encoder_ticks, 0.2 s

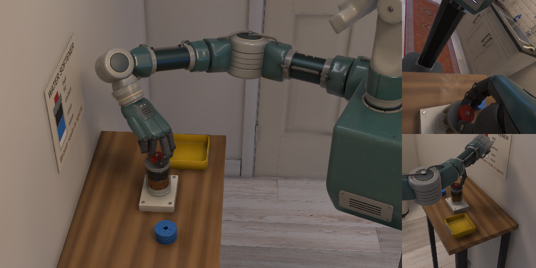R joints 90 2 -80 57 120 -108 -101, 520 100 123, 0 0 -100, -96 27 0, 21, tips 16 30 124, 25 66 125, 5 66 125, -10 43 56, -22 42 51. Torso joints 635. Base. Camera -75 1007 985, 38 -71 -60, -88 -47 0
3076,2074,1140,2699,3418,816,897,21,16,30,124,25,66,125,5,66,125,-10,43,56,-22,42,51,635,0,0,2048

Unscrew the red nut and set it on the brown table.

3122,2041,1052,2656,3477,793,786,7,17,62,110,22,50,120,5,50,118,-11,42,56,-21,41,51,634,0,0,2048
